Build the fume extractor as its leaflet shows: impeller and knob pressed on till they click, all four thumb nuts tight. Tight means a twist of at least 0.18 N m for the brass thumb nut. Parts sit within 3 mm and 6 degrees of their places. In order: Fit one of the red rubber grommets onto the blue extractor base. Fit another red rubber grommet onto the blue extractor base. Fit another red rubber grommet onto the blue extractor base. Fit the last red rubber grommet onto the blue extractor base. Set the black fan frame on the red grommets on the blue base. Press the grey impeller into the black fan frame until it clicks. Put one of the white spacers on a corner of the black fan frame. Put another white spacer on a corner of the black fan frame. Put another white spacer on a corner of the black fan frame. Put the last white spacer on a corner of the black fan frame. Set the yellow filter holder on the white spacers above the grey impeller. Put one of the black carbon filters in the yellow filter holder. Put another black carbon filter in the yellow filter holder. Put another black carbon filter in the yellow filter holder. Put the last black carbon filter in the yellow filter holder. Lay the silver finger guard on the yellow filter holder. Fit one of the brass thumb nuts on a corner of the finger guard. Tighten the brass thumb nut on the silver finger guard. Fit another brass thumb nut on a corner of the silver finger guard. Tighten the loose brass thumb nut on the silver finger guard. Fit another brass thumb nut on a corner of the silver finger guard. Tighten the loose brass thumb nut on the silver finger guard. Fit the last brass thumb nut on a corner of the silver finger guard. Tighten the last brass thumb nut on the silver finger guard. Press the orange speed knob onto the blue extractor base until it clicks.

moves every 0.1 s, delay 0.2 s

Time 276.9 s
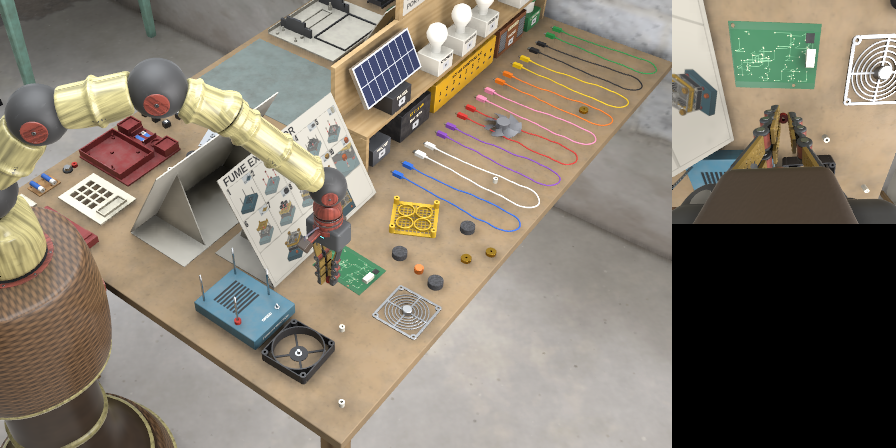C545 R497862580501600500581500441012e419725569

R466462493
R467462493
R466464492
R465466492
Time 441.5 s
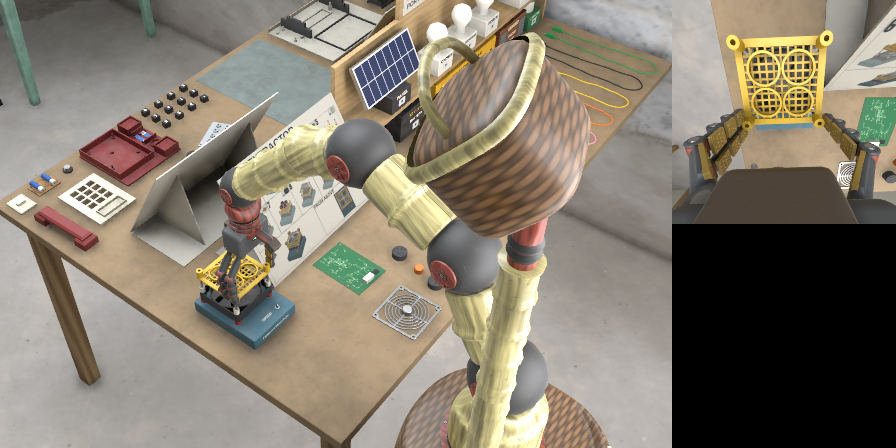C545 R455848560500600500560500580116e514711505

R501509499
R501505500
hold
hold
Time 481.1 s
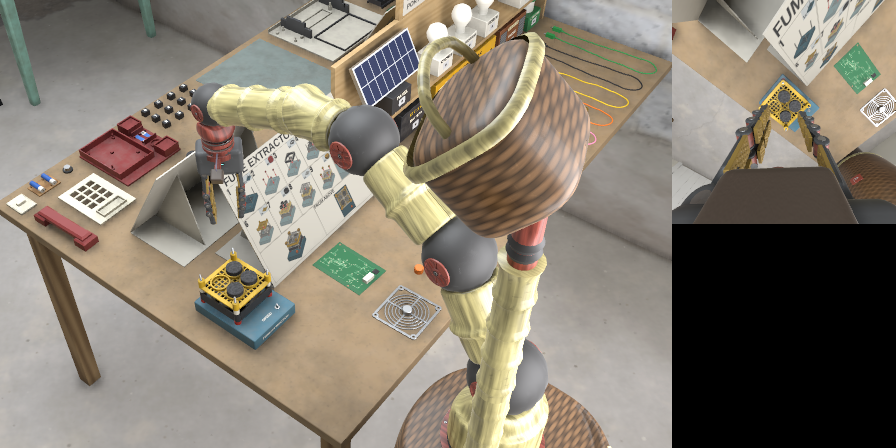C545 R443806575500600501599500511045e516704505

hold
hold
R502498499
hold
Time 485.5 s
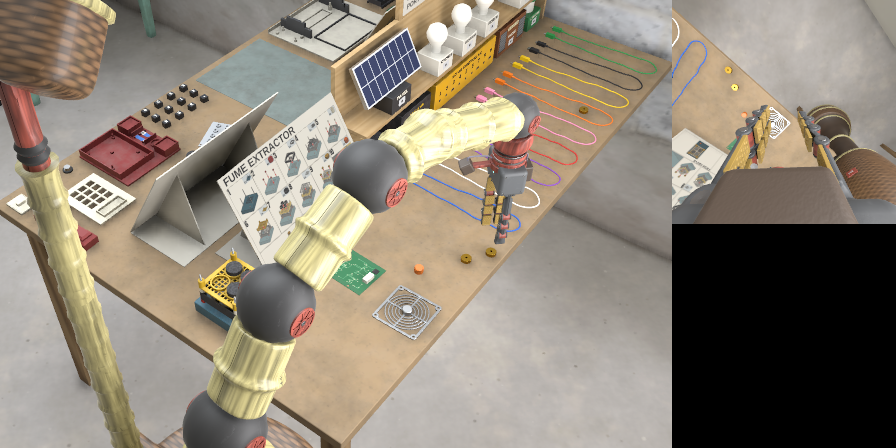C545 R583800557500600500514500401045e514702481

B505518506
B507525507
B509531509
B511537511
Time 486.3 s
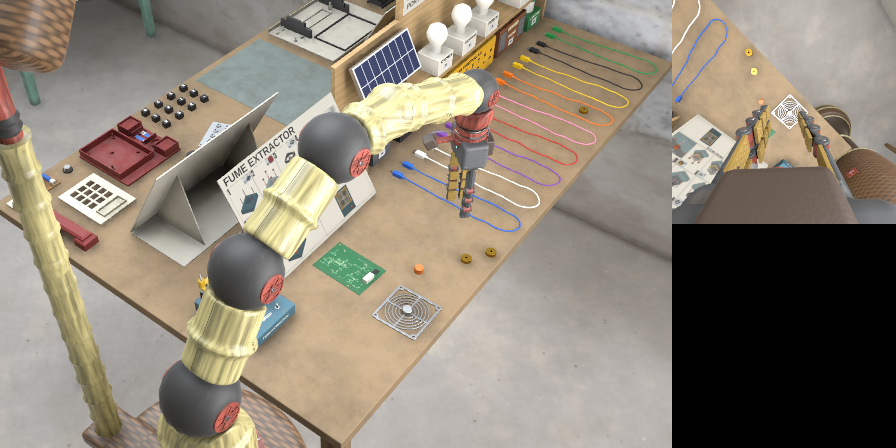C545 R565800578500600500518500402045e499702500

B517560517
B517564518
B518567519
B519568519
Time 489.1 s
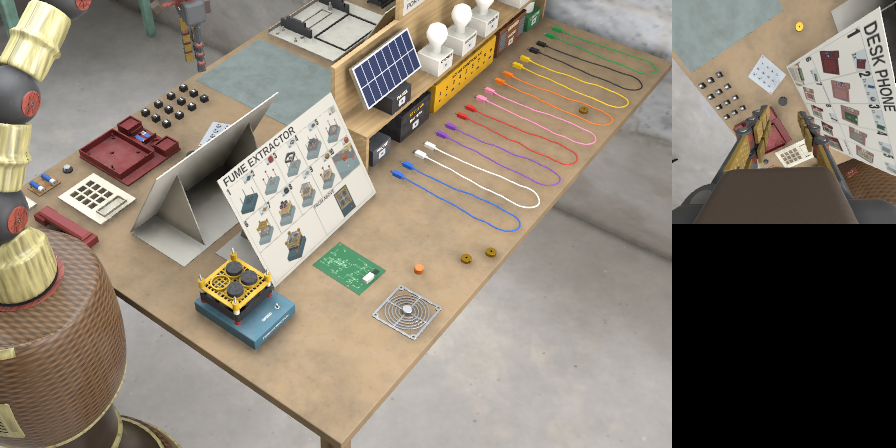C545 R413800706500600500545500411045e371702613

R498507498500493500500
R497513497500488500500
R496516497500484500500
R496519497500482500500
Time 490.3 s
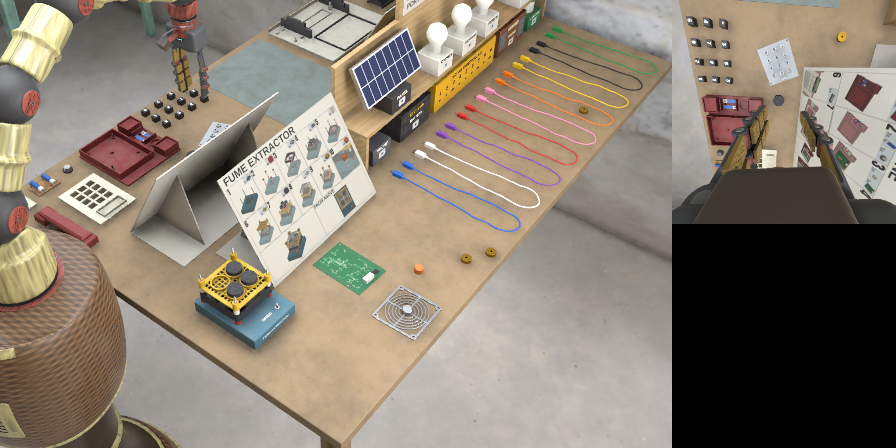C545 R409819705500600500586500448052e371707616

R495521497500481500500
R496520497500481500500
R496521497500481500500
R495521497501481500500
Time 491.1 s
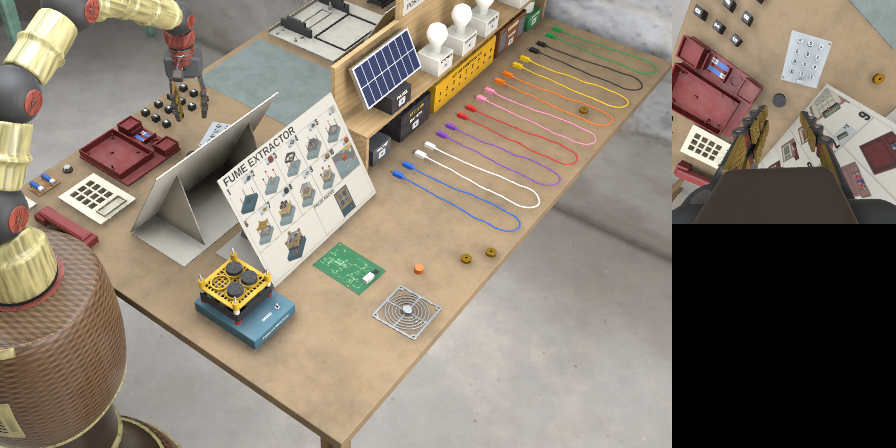C545 R404840704500600500600500507052e371714620

R496520498500482500500
R496519498501482500500
R496518496501483500500
R497514497500487500500
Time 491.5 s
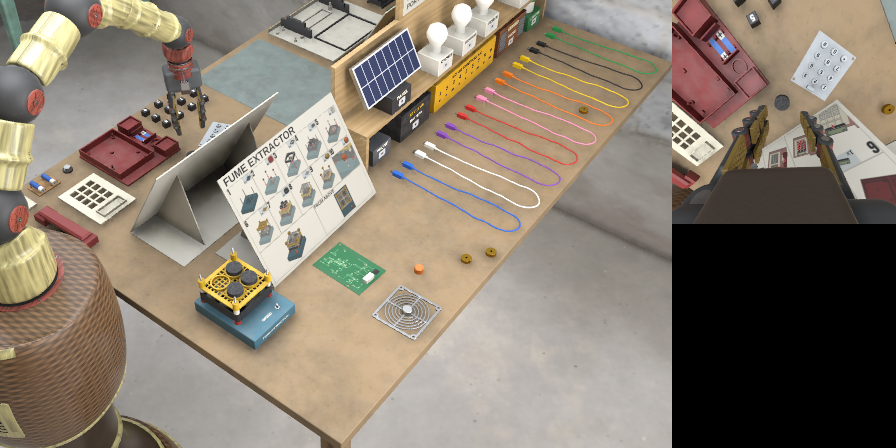C545 R402849703500600500595500531052e371719623

R498509498500491500500
R499503499
hold
hold
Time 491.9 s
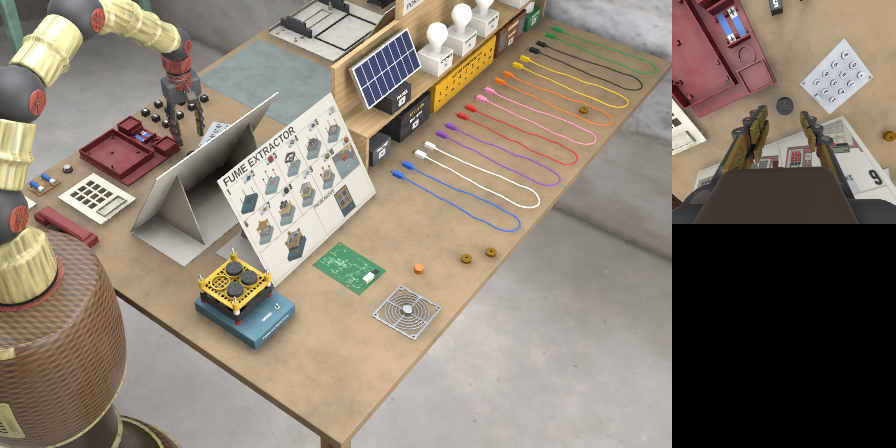C545 R401857703500600500585500553052e371722625

R501505499
R502513499
R503522498
R503525498
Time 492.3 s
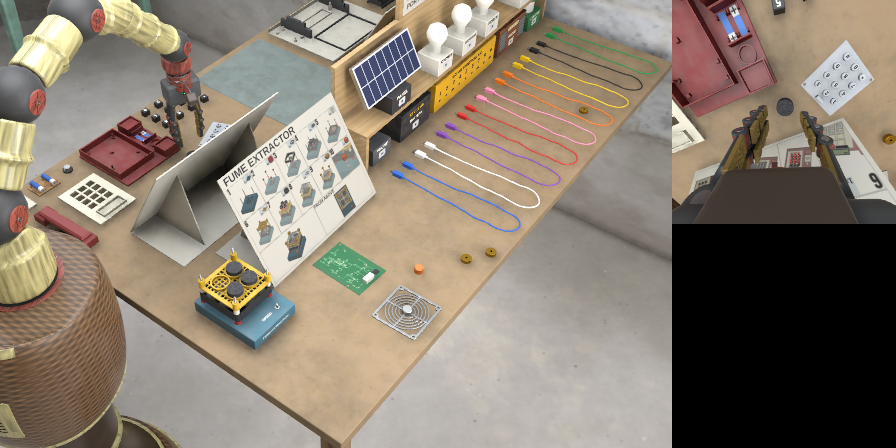C545 R401858703500600500585500553052e371722625

R501523498
R500517499
R500511499
R500507498
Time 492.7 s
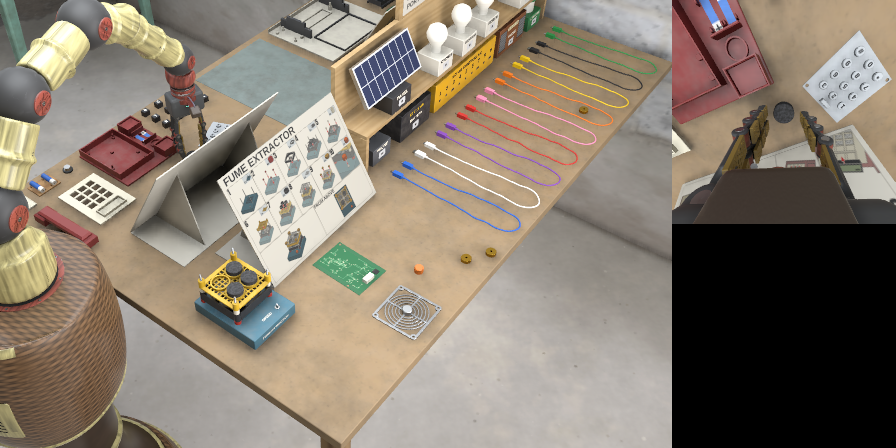C545 R401867703500600500585500553052e373729629

R500502499
R500500498
hold
R500498499500499501500
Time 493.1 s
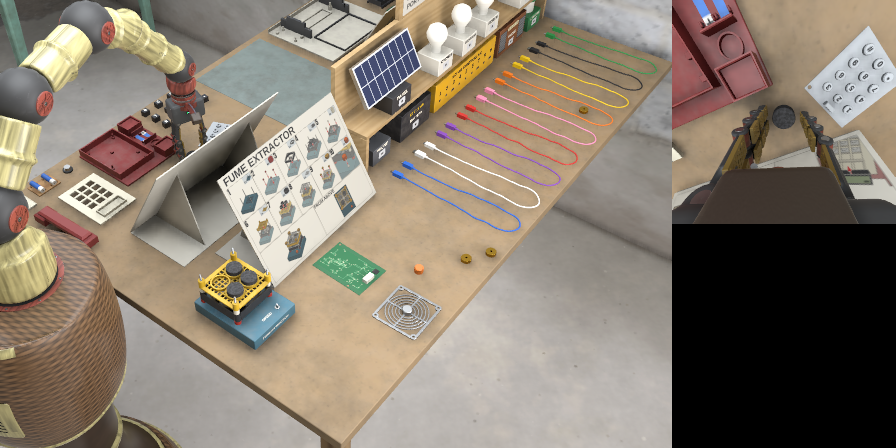C545 R401873703500600500585500553052e373732630

R500498499
R500498499500500500500
hold
R500498499
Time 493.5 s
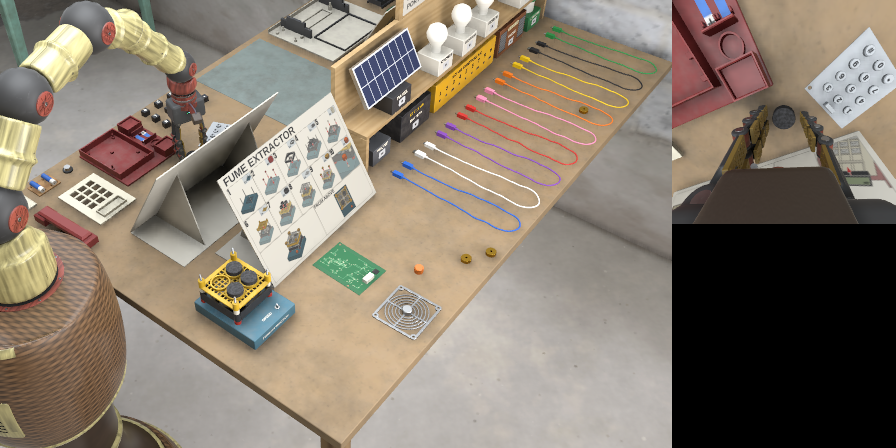C545 R401873703500600500584500554052e374732630

R500499499500500500473
hold
hold
hold
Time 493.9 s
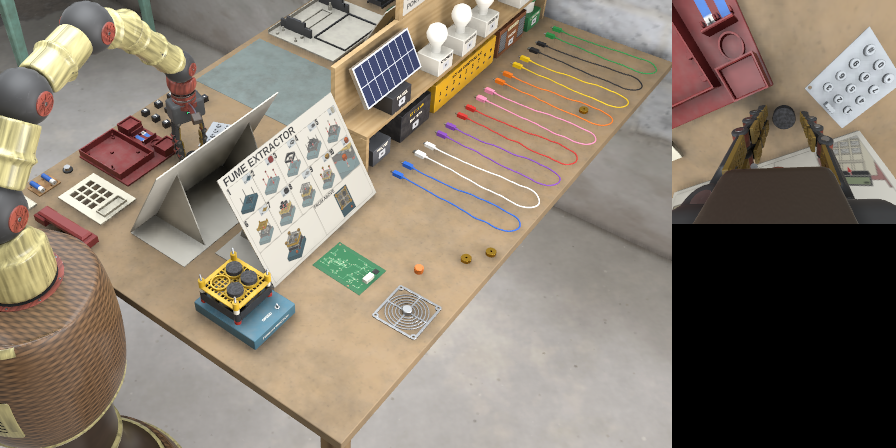C545 R401873703500600500584500554052e374732630

hold
hold
hold
hold
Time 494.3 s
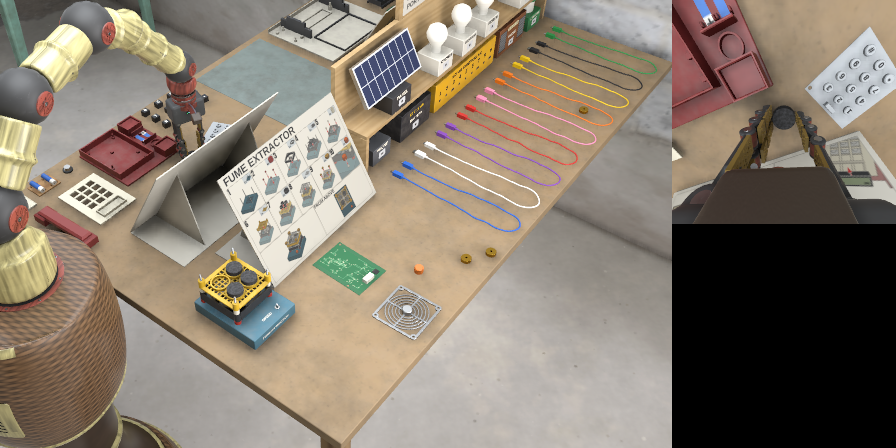C545 R401873703500600500584500554038e374732630

hold
hold
R501489497
R502478494
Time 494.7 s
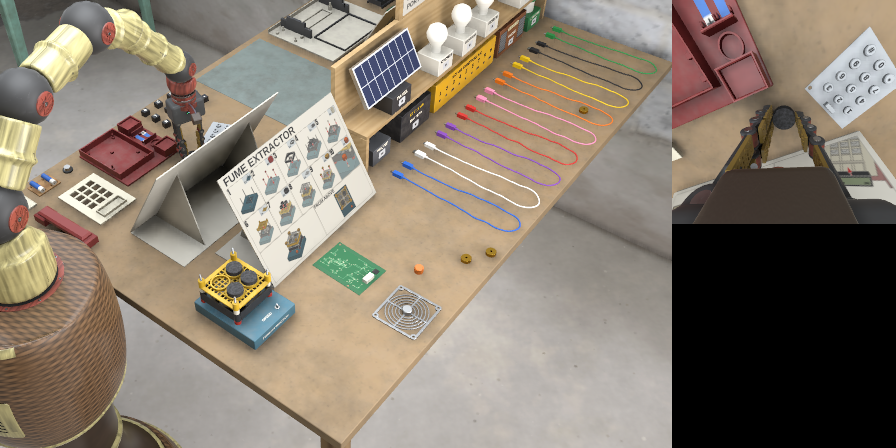C545 R401873703500600500584500554036e374732630

R504467487501501500500
R505462478500502500500
R507458470500503500500
R509458466499503501500
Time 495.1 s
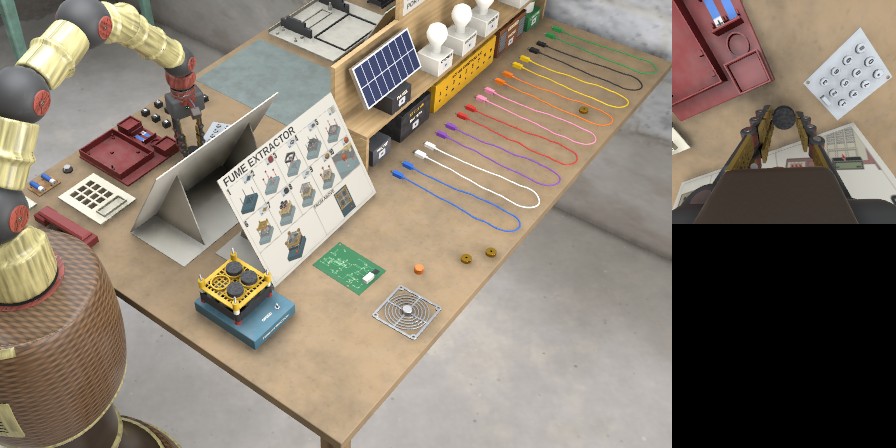C545 R402867701500600500584500554036e373725626

R510459464499503501500
R509459465499504500500
R509459465499504500500
R509458464498503500500
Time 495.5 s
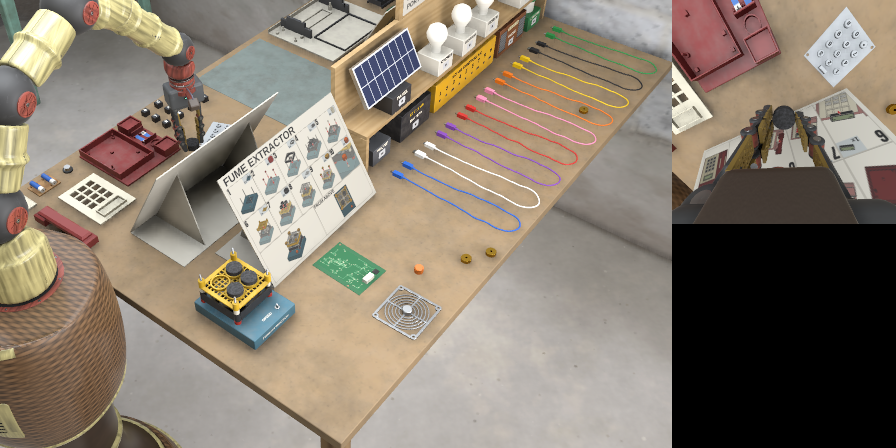C545 R406848686500600501587499550036e372709613

R509458464498503500500
R509458465499503500500
R509459464499503501500
R509459464499503501500
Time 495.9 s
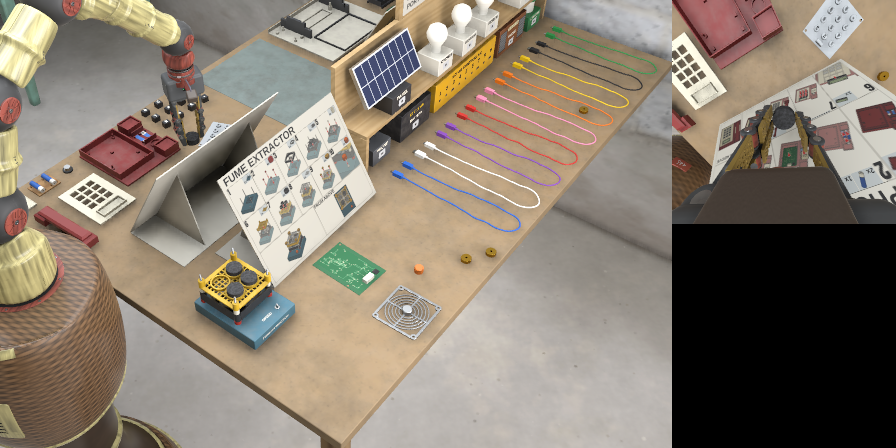C545 R410830671500600501589499545036e370696598

R510459463499504500500
R510460462499504500500
R510465459499503500500
R511471456498504500500
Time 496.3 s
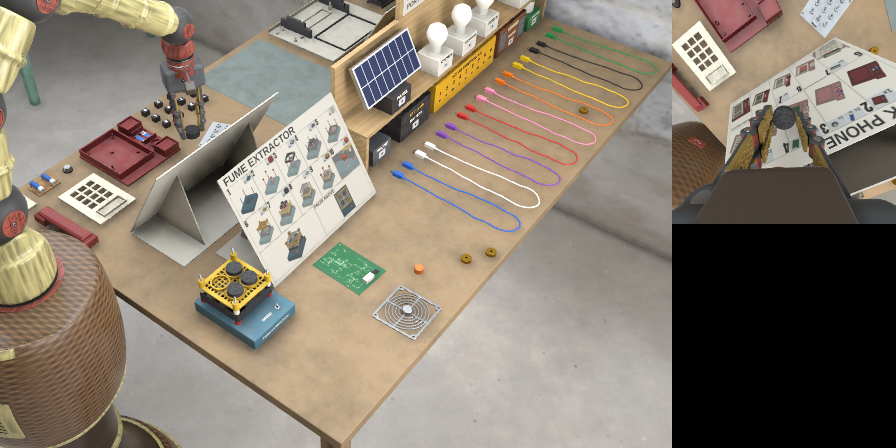C545 R414813656500600501591499540036e366685582

R513478452498505500500
R513485449499505500500
R513492447499505500500
R513497447499505500500
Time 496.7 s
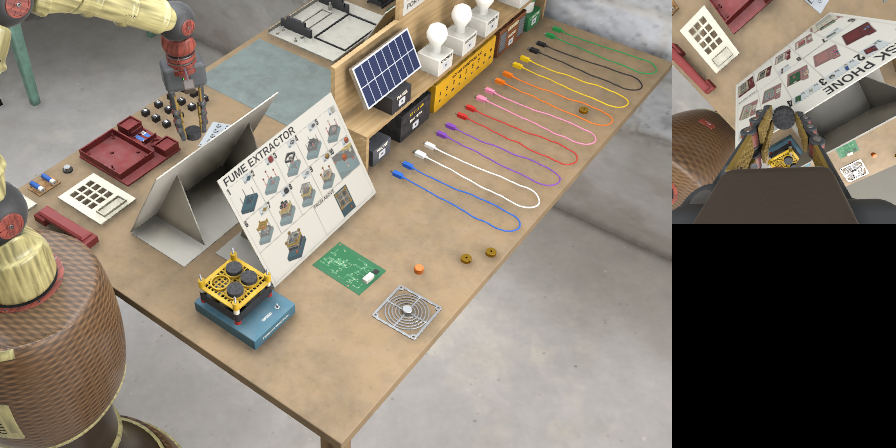C545 R418802640500600501593500536036e361678568

R514500447499505500500
R514502447498505500500
R513508448498505500500
R512514450499505499500
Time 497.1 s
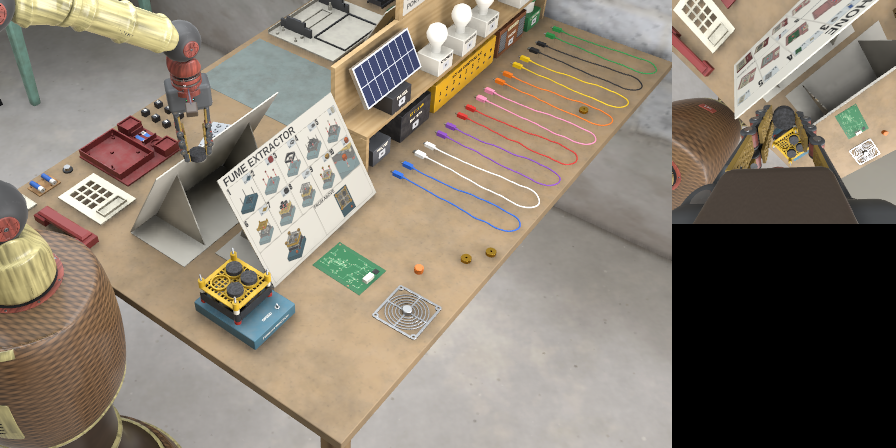C545 R425799615500600502596500528036e357675557

R511523453499504499500
R510529456499503500500
R509536461499503500500
R508539464498503499500
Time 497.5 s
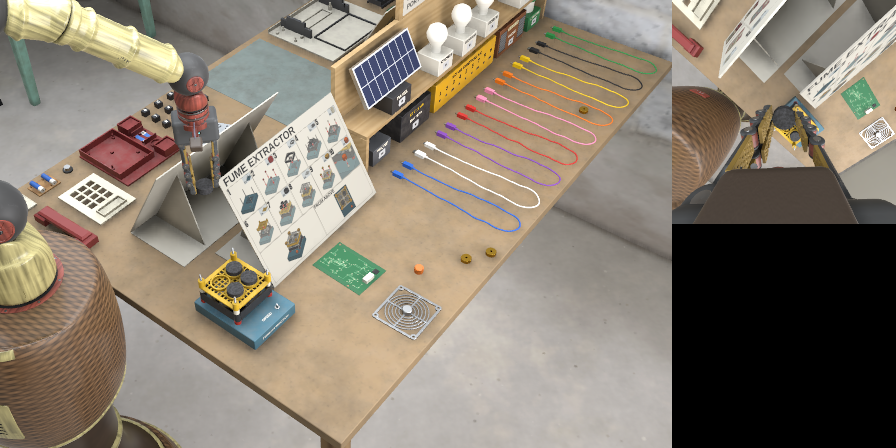C545 R430806594500600501598500521036e357675551

R508540465498503499500
R508540466499503499500
R506538471500503499500
R504535477
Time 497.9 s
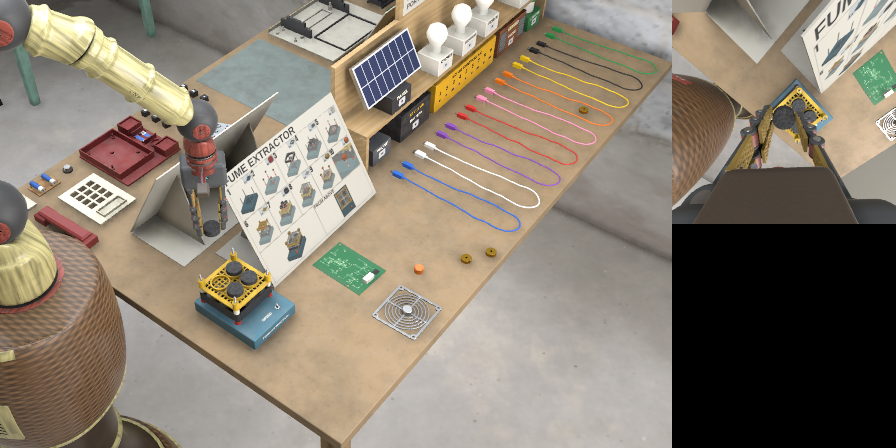C545 R434820580499600500599501517036e366679552

R503527486499501499500
R501520494
R500509498
R498502499
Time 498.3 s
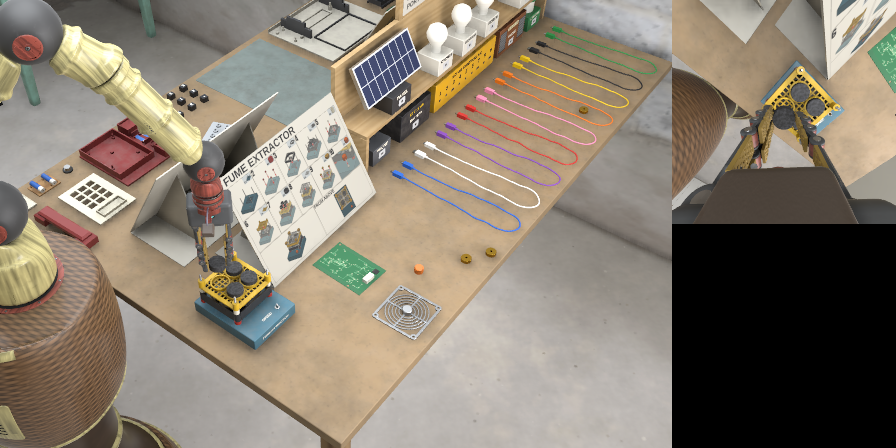C545 R437838568499600501599501513036e377685551

hold
hold
hold
hold
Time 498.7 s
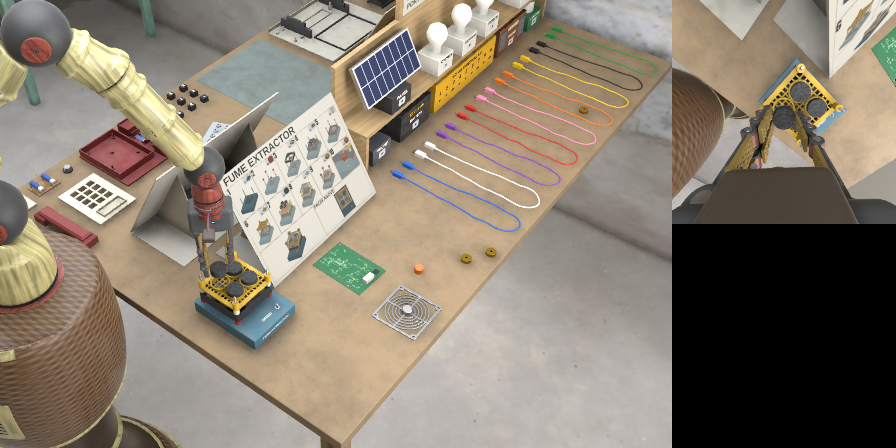C545 R437841568500600500599500513036e379686552

hold
hold
R498499500
R497499500
hold
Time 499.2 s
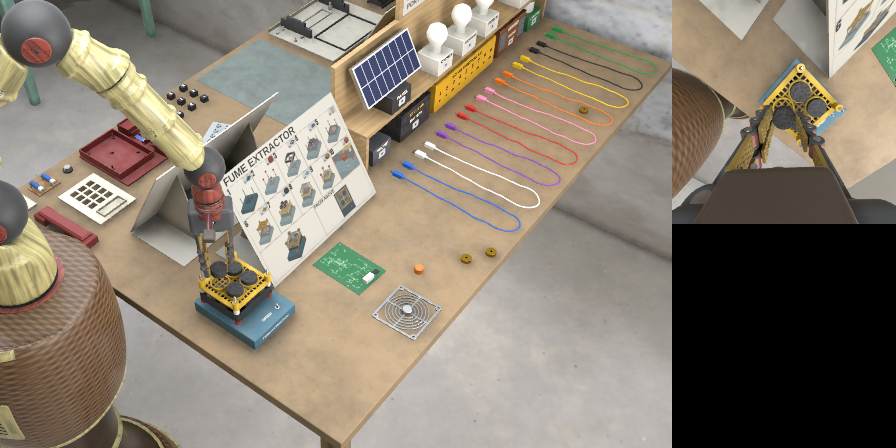C545 R437841568500600500599500513036e379686552

hold
hold
R500505500
R500512500
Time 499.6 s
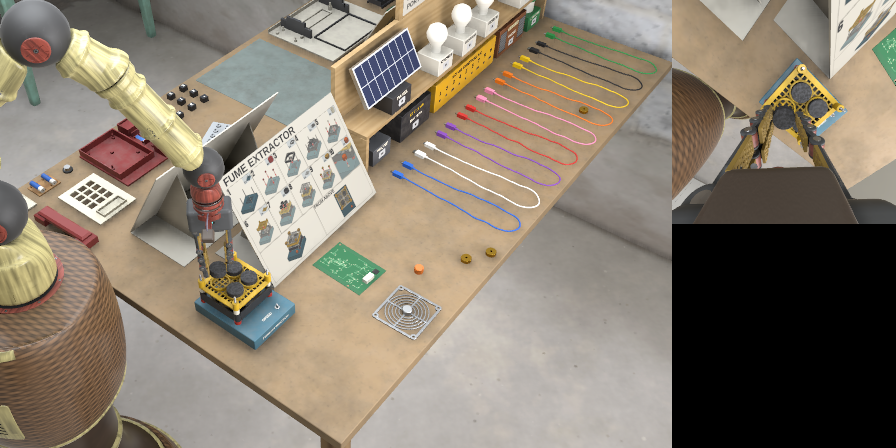C545 R437841568500600500599500513036e379686552

R499515500
R499514500
R499510500
R498507499
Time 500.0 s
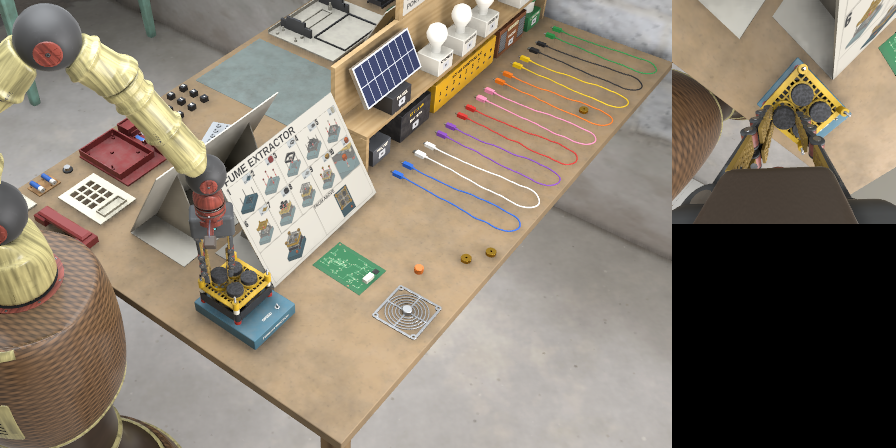C545 R437846568499600500599501513036e383689553

R498505499
R499504500
hold
hold
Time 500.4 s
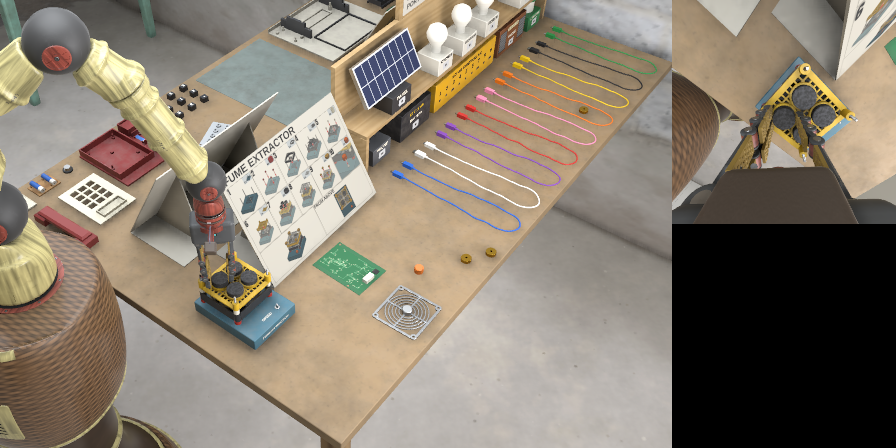C545 R437850568500600500599500513036e386691554

hold
R499498499500500500510
R499499499500500500506
hold
hold
